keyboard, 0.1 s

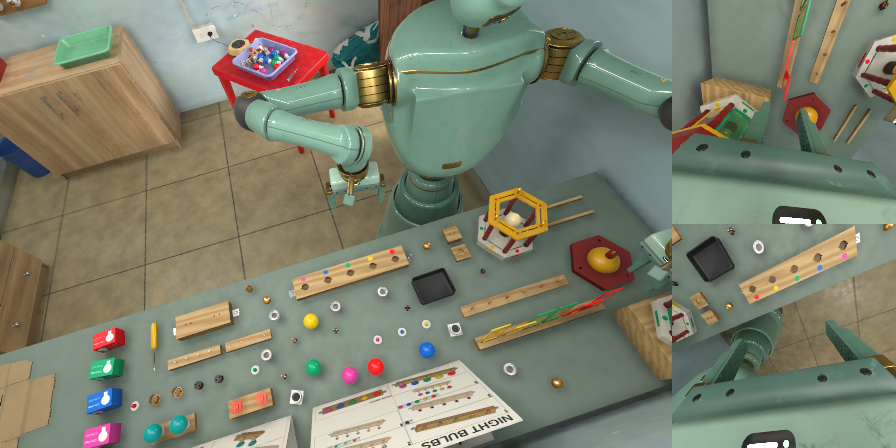R -29 733 494, 0 100 1, -99 0 -11, 110. L 599 797 284, 0 100 -1, -28 1 96, 38. Base. Camera 1042, -10 86 50, 99 11 0

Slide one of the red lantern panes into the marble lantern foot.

L> f16
